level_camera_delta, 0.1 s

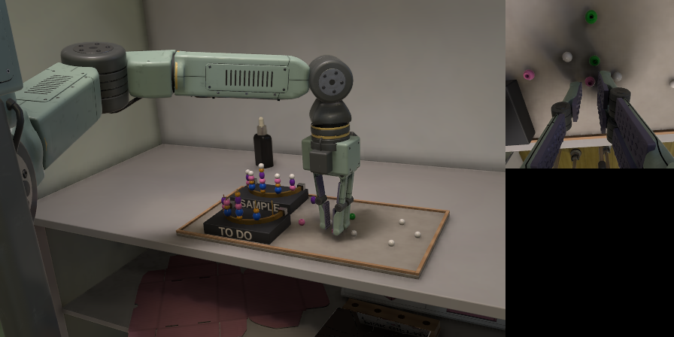R 109 394 871, 0 100 0, 83 0 -56, 18. Base. Camera 431, -3 32 95, 100 8 0

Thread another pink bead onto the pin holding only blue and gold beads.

R500509500500500500500 B500500500
